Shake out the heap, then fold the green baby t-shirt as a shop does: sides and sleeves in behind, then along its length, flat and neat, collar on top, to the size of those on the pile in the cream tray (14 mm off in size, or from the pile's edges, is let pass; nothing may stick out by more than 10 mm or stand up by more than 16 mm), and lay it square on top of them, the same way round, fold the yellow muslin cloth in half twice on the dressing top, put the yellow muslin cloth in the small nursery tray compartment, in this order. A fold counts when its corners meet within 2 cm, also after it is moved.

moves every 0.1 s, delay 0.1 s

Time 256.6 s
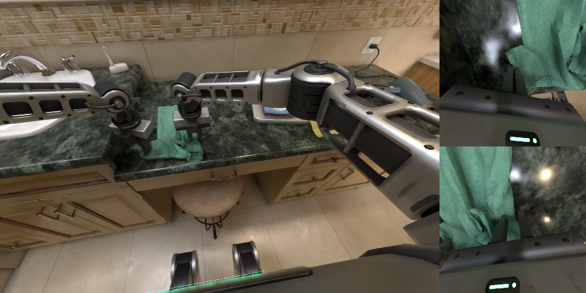C550 R478605346498599510599500517023e544536312 L437604332501600507598500479003e393524277 E492550

hold
R501502500500500499490
hold
R501502500500500499497
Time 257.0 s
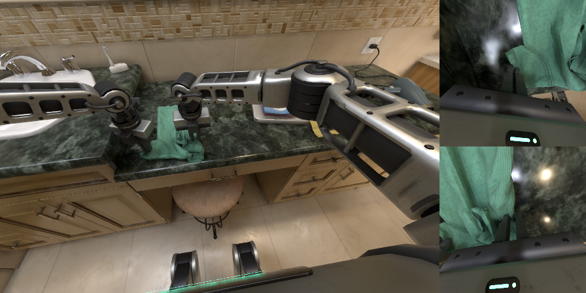C550 R478605345498599510599500517013e544536312 L437604332501600507598500479003e393524277 E492550

hold
hold
R501502500500500500500
R501502500500500500496
hold
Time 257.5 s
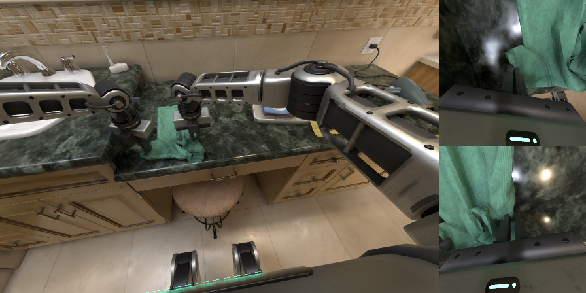C550 R478605345498599510598500517004e544536312 L437604332501600507598500479003e393524277 E492550

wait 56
R501500500
R501499500
R500498500
R500498500
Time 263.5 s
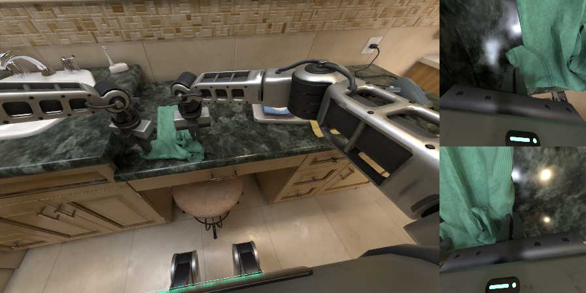C550 R478604345499599510599500517004e544536312 L437604332501600507598500479003e393524277 E492550

R501498501
R503499501500499500500
R506500501
R509500500500498500500
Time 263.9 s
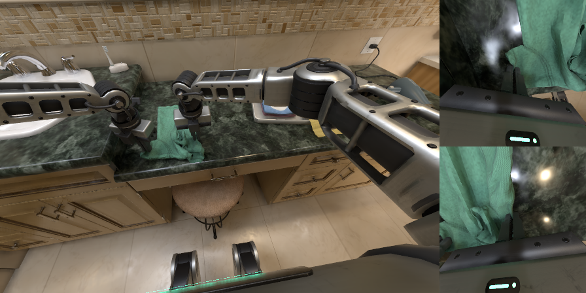C550 R480604346499599510598500518004e546536312 L437604332501600507598500479003e393524276 E492550

R511500501500497500500
R513500501500497500500
R514500501500496500500
R515500502500496500500
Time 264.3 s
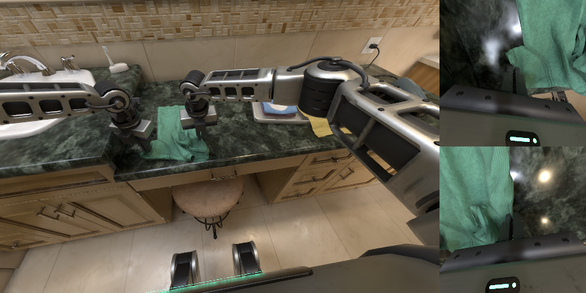C550 R485603346498599510597500523004e551535312 L437604332501600507598500479003e393524276 E492550

R516500502500496500500
R516500501500496500500
R515500501500496500500
R515500501500496499500
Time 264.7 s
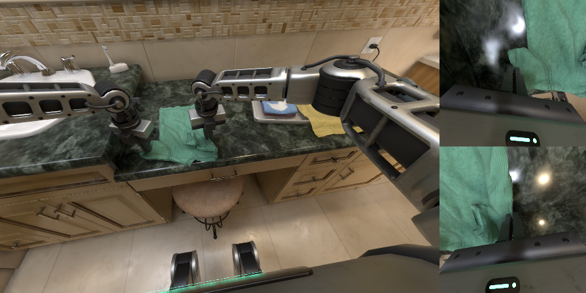C550 R491603347497599510596500529004e558535313 L437604332501600507598500479003e393524276 E492550

R514500501500497499500
R512500501500497500500
R510500501500497500500
R508500501
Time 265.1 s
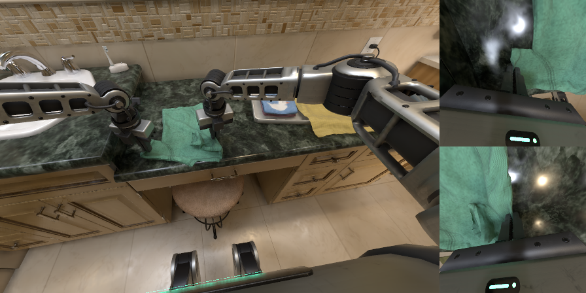C550 R497603347497599510594499533004e563534312 L437604332501600507598500479003e393524276 E492550

R505500501
hold
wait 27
L498500500500500500510
L497500500500500500523
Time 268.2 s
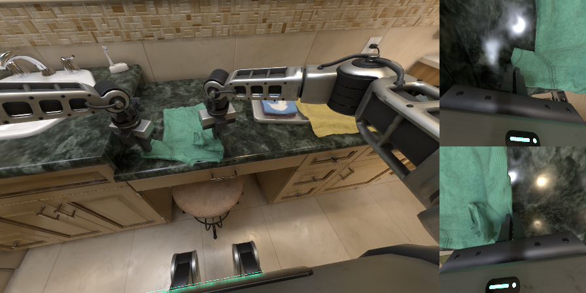C550 R498603347497599510594499534004e564534312 L437604332501600507598500478003e393524276 E492550

L496500499
L496500499500500500508
hold
L498499500
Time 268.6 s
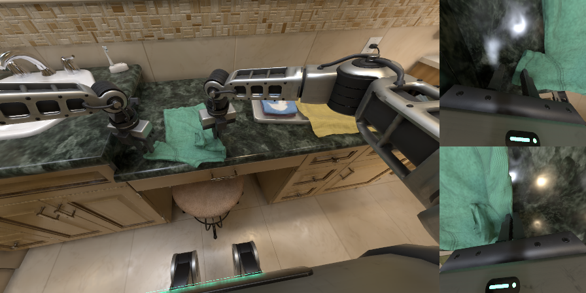C550 R498603347497599510594499534004e564534312 L436604332501600507598500479034e392524276 E492550

L499494500
L500488500e500490499
L500482500e499488498
L500478500
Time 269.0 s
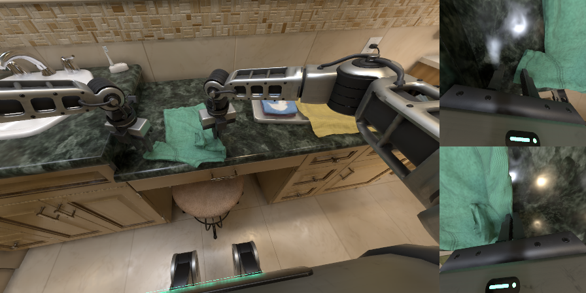C550 R498603347497599510594499534004e564534312 L435600332501600507598500479034e392521275 E492550

L500480500
L500485500
L501492500500499500500
L501497500500498500500
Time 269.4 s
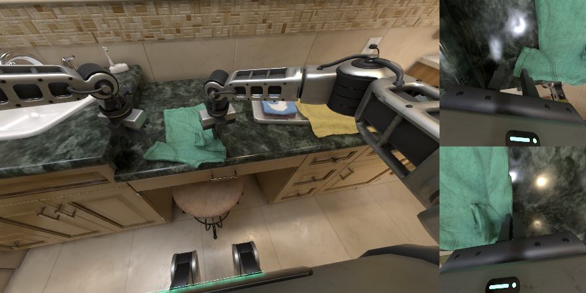C550 R498604347497599510594499534004e564534312 L435593332501600507598500479034e391519274 E492550

L502500501500497499500
R500500500499499501500 L503500501500496498500
L504501500500494498500
R500500500500500501500 L504501500500493498500
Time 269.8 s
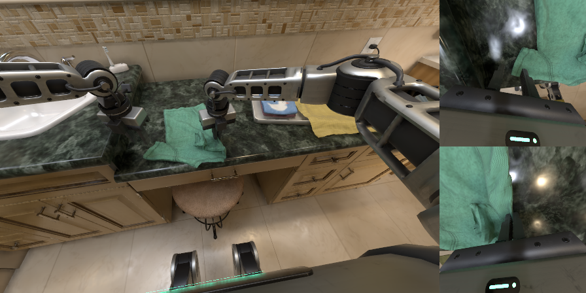C550 R498604347496599510594500534004e564535312 L436593332503600507599498484034e391519274 E492550

R500500500500500501500 L505500501499492498500
R500501500499500501500 L506500501499490497500
R500501500499500502500 L507500501499489496500
R500500500 L507501501499488496500
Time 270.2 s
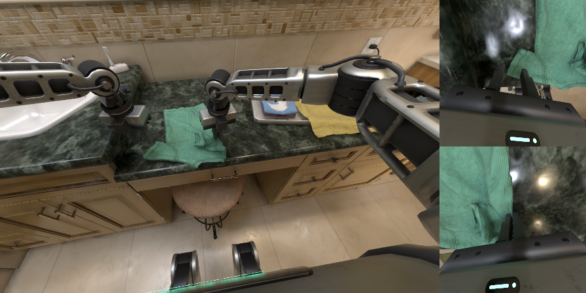C550 R498604347495599509594502534004e565535312 L439593332506600506600494497034e392520274 E492550

R501500500500500502500 L508500502499487496500
R500500500 L509500502499486496500
R500500500499500502500 L509500501499486496500
R499500500499500502500 L509500501498485495503
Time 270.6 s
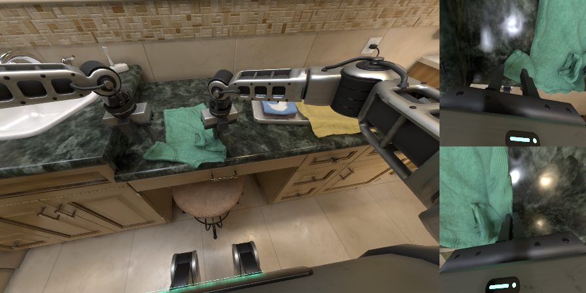C550 R498604347492599509594504534004e566535312 L442593333510599507598489517034e392521275 E492550

R500500500499500502500 L510500501498484495500
R500500500499500502500 L511500502498484495500
R501500500499500502500 L511500502497484494500
R500500500499500502500 L511500502497483494500
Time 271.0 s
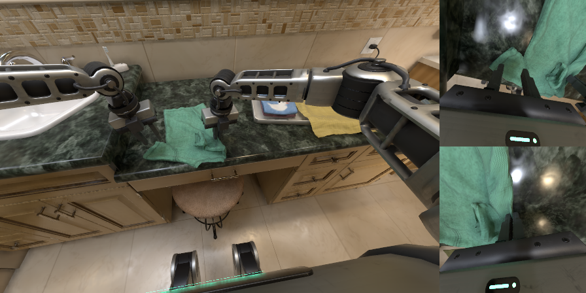C550 R498604347489599507594508534004e567536311 L446593334516598507590482540037e393522276 E492550

R500500500500500502500 L511501502497483495500e503500503
R500500500500500502500 L511500501496483495500e503499503
R500500500499499502500 L511500502496482494500e503500503
R500500500499499503500 L512500502496482494500
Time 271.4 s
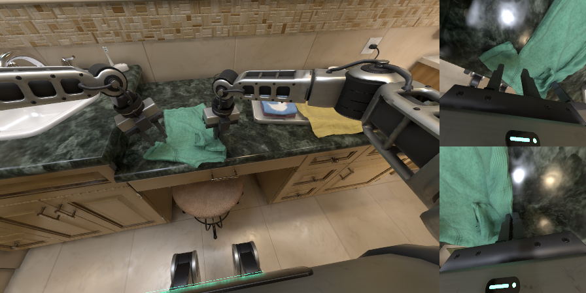C550 R498604347486599506593511534004e569537311 L451594334523597506575478562037e394522277 E492550

R500500500499500503500 L512500502495483494500
R500500500499500502500 L512500502495483494503
R500500500499500502500 L512500502495483495500
R500500500499500502500 L511500502495484495500
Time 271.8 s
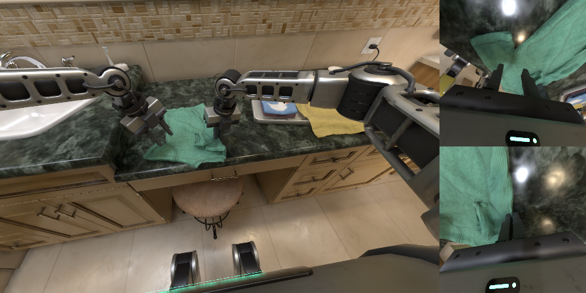C550 R498604347483598505593514535004e570537311 L456594335530595506554478581040e395523279 E492550

R500500500499500502500 L512500502495484495500
R500500500499500502500 L511501501494484495500
R500500500500500502500 L511501501494485495500
R500500500500500502500 L511500502495486495500
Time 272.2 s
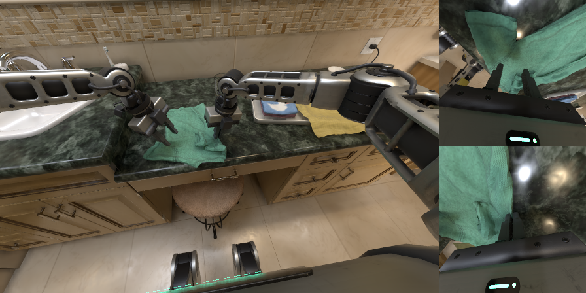C550 R498604347480598503592518534004e571538310 L461594336535594506532482593040e397524280 E492550

R500499500499500502500 L511500502495487495500
R500500500499500502500 L511501501494487495500
R500500500 L510501501494488496500
R500500500499500502500 L509500502495489496500
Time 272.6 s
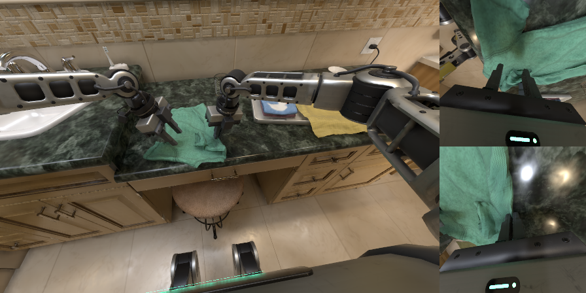C550 R498604347477597503592521534004e572538310 L466594336541591506511489599040e398525281 E492550

L509500502496490497500
L509501501496491497500
R500500500500499501500 L508501501496492497500
L507501501496493497500
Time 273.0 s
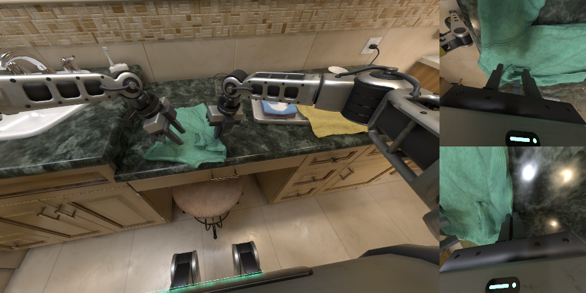C550 R498604347475597502591522534004e573539310 L470594337544590506496495600040e399526282 E492550

R500500500500500501500 L507500501497494498500
L506500501498495499500
L505501501499497499500
L505502501499498499500
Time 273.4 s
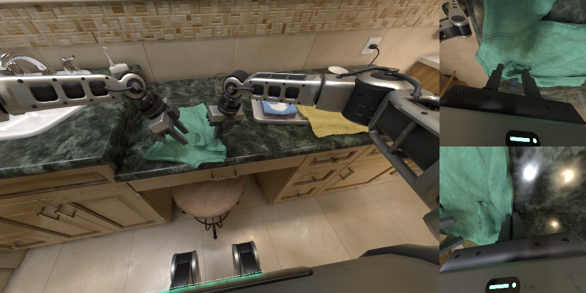C550 R498604347474597502591524534004e573539310 L473594338546589506488499599040e401526283 E492550

L504503501
L504505500
L504508500
L504510500
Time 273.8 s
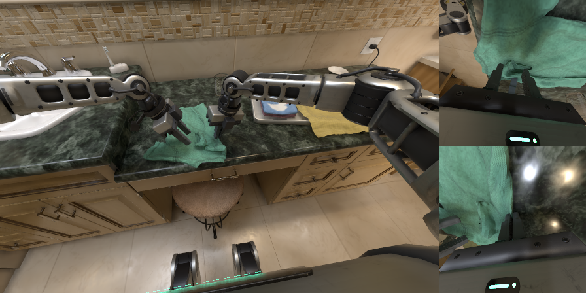C550 R498604347474597502591524534004e573539310 L474596338546588506487500599040e402527284 E492550

L503512501
L503512501
hold
hold
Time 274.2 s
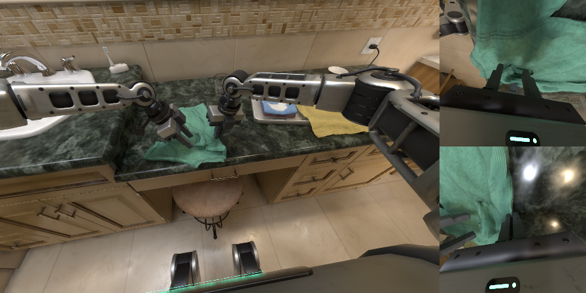C550 R498604347474597502591523534004e573539310 L476601338546588506487500599040e403529285 E492550

L500500500
hold
L500501500
L501504500
L502508500
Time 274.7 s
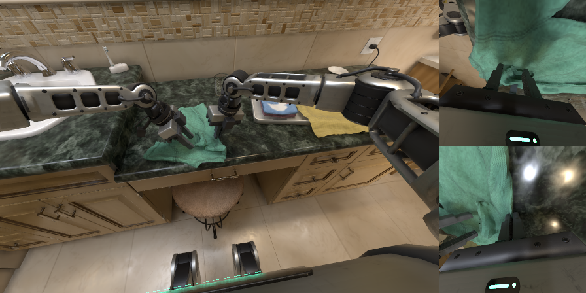C550 R498604347474597502591523534004e573539310 L476601338546588506487500599040e404530285 E492550

L501508500
L501505500
L501503500
hold
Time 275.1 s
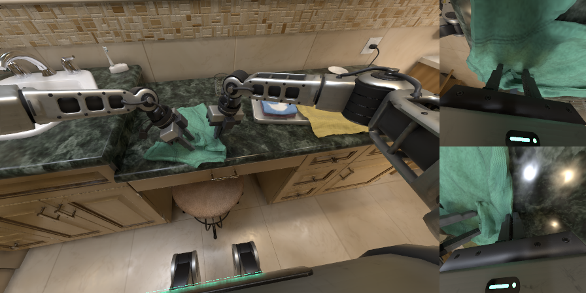C550 R498604347474597502591523534004e573539310 L477604338546588506487500599040e404531286 E492550

hold
hold
L502499500
L504499500
L506499501
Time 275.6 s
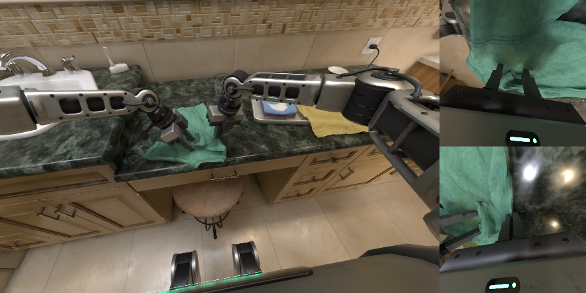C550 R498604347474597502591523534004e573539310 L477604338546588506487500599040e405531286 E492550

L507499501
L506499501
L504499500
hold
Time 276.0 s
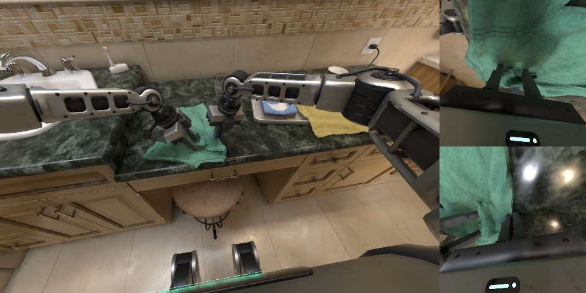C550 R498604347474597502591523534004e573539310 L480604338546588506487500599040e406531287 E492550

L501500500
L500500500500500500495
L500500500
hold
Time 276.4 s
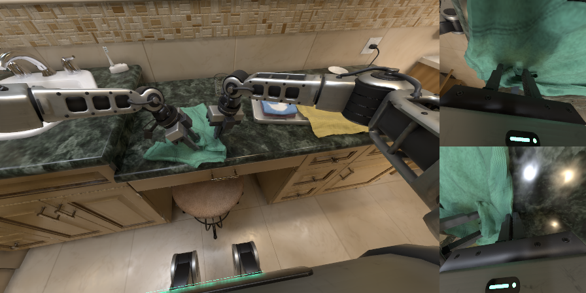C550 R498604347474597502591523534004e573539310 L480603338546588506487500599035e406531287 E492550

hold
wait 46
L500500500500500500490
hold
hold
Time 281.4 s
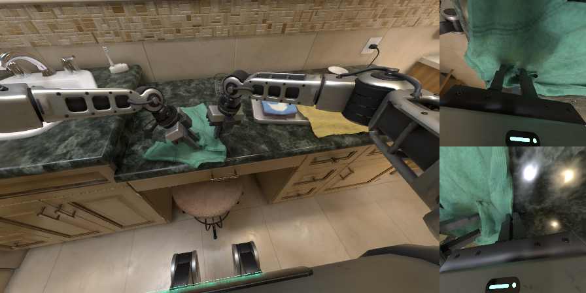C550 R498604347474597502591523534004e573539310 L480603338546588506487500599025e406531287 E492550

hold
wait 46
L500500500500500500490
L500500500500500500490
L500500500500500500497
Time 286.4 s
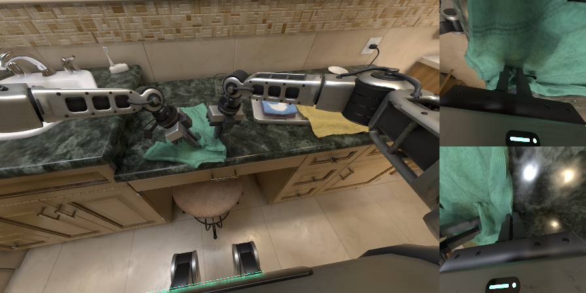C550 R498604347474597502591523534004e573539310 L480603338546588506487500599015e406531287 E492550

hold
hold
hold
L500500500500500500494
hold
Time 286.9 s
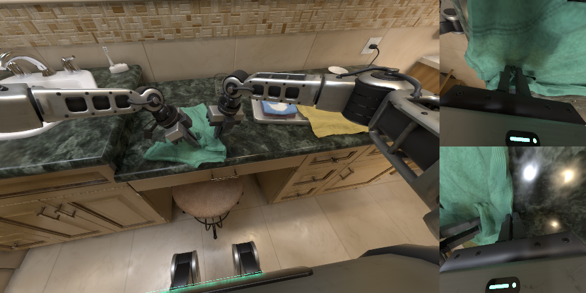C550 R498604347474597502591523534004e573539310 L480603338546588506487500599003e406531287 E492550

L500500500500500500495
hold
hold
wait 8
L498500499501501500500
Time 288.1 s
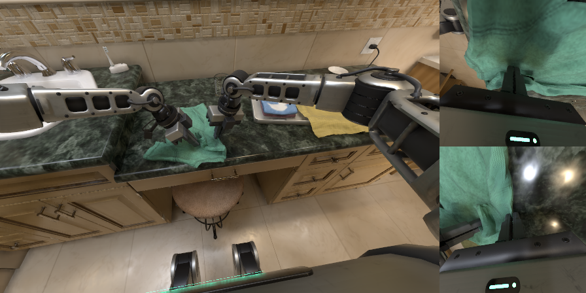C550 R498604347474597502591523534004e573539310 L480603338546588506487500599002e406531287 E492550

L496500498501502500500
L495499497501503500500
L494499497501503500500
L493499497502503500500
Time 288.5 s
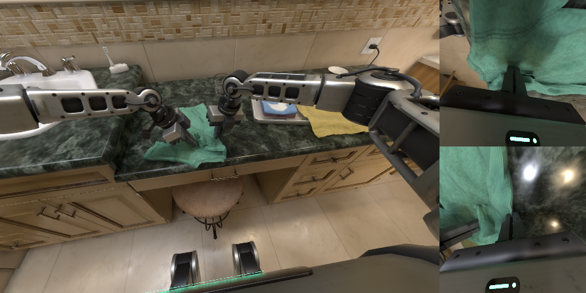C550 R498604347474597502591524534004e573539310 L478603337546588506490499600002e404531286 E492550

L493499496502503500500
L493499496502504501500
L492499496502504501500
L492499496502504500500
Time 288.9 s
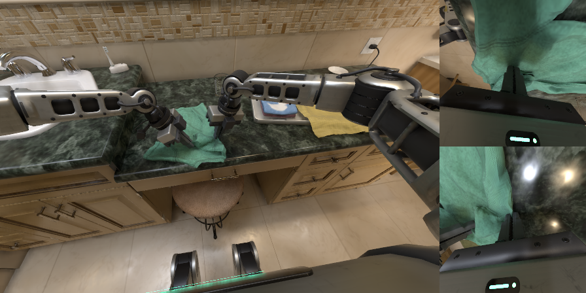C550 R498604347474597502591524534004e573539310 L475603336546589506496495600002e402530284 E492550

L492498496502503500500
L494499496501503500500
L494499497501503501500
L494499498501503501500e497495498
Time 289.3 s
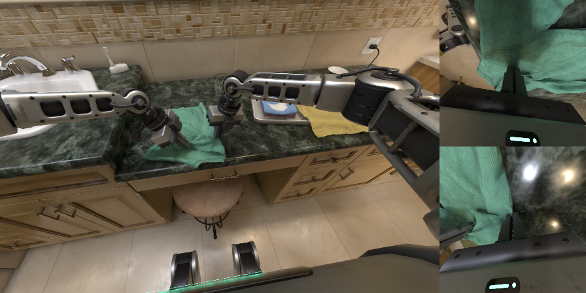C550 R498604347474597502591524534004e573539310 L472602334546588506500493600002e399530282 E492550

L495499498501502500500
hold
L499500499500501500500
hold
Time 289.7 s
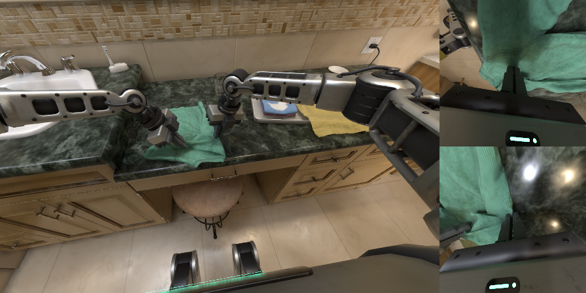C550 R498603347474597502591524534004e574539310 L471601334547588506502492600002e398529281 E492550

hold
L501501502498497500500
L501502504497494500500
L501502504497494500500
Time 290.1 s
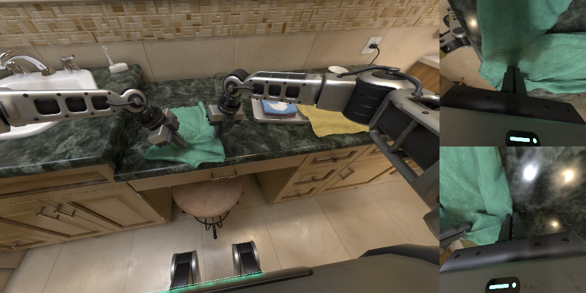C550 R498603347474597502591524534004e574539310 L471602335546588506498494600002e399529282 E492550

L501501504497495500510
L500500503498497500506
R500501500500500498500 L500500501500499500507
R500501499500500496500
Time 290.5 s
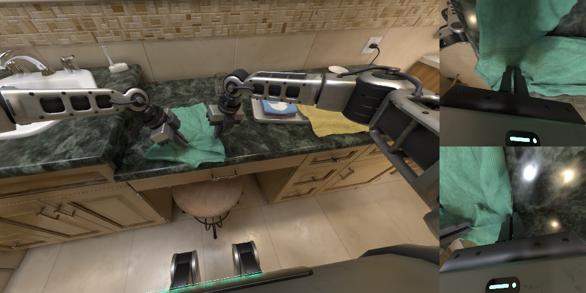C550 R498603347475597502591523534004e573539310 L471602336546589506493497600018e400529283 E492550

R500501499500500495500 L500500500500500500508
R500501500501500496500
R500501500501500496504 L500499500
R501500500500500497500 L499496500
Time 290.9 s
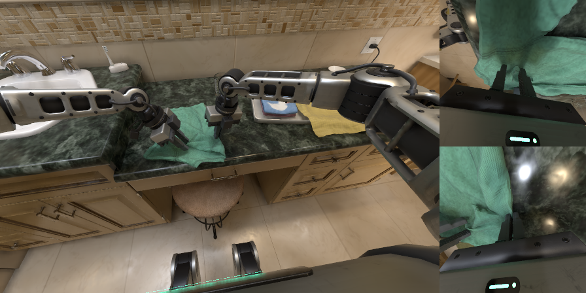C550 R498604347482598503593516534006e570538311 L471602336546589506493497600026e400529283 E492550

R502500500500500498510e498493501 L497491500
R503500500500500498500e498495501 L495485500
R503499500500500498506 L494481499
R503499501 L495482499
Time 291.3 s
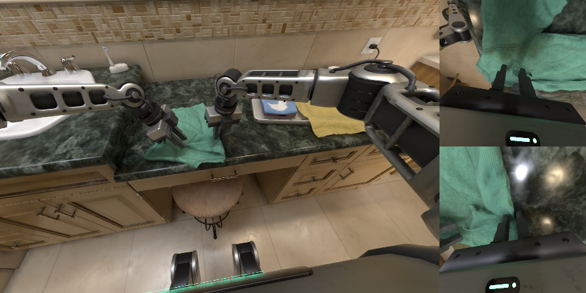C550 R499604347485599503593513534022e570536311 L469597335546589506493497600026e398526281 E492550

R502498501501500499500 L497484500
R501496500 L498487500
R501493500 L499491499
R500489500 L500493500
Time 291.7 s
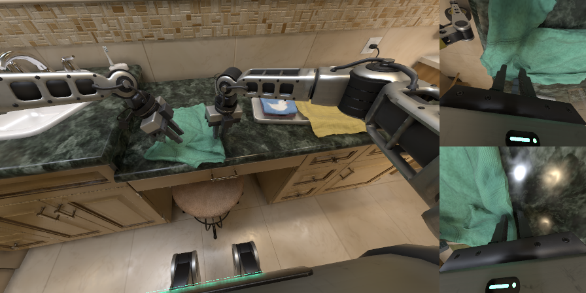C550 R500602347486599504593512534022e570535311 L468591335546589506493497600026e397523280 E492550

R500486500 L500493500
R500484500 L500494500
R500483500 L500495500
R500485500 L500496500
